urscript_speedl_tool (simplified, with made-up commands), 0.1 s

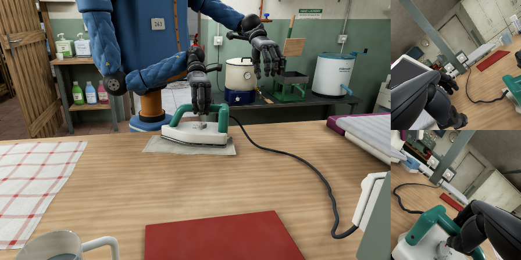R 29 284 768, 3 94 -34, 8 -34 -94, 13, tips 18 24 123, 24 56 125, 6 53 123, -13 51 121. L 229 181 844, 8 94 -33, -24 34 91, 57, tips 17 -10 123, 27 -83 125, 6 -84 124, -16 -84 121. Camera 399, 0 42 91, 100 0 0

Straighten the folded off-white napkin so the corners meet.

right: speedl(in_tool([0.001, 0.088, -0.119, 0.04, 0.00, -0.04]), a=5)
right: rq_move(255)
right: set_thumb([0.000, 0.000, 0.000])
right: set_index([0.000, -0.011, -0.005])
right: set_middle([0.000, 0.000, 0.000])
right: set_ring([0.000, 0.000, 0.000])
left: speedl(in_tool([0.000, 0.000, 0.000, 0.00, 0.00, 0.00]), a=5)
left: rq_move(103)
left: set_thumb([0.000, 0.000, 0.000])
left: set_index([0.000, 0.000, 0.000])
left: set_middle([0.000, 0.000, 0.000])
left: set_ring([0.000, 0.000, 0.000])
